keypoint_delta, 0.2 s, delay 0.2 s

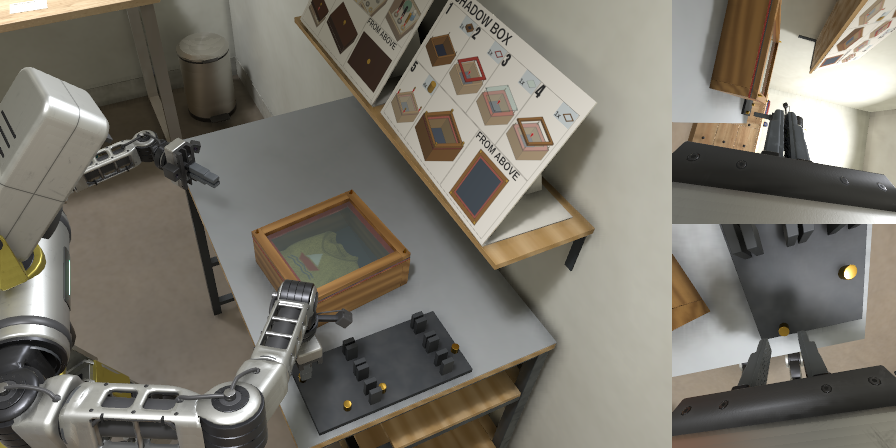R -64 1078 662, 0 100 0, 40 0 -92, 35. L -280 980 1088, 83 3 -55, 3 -100 -2, 4. Base. Camera 1945, 0 72 70, 100 0 0

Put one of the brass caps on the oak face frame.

R501509500502500496498500504 L500500499500496501500505501 B500500500
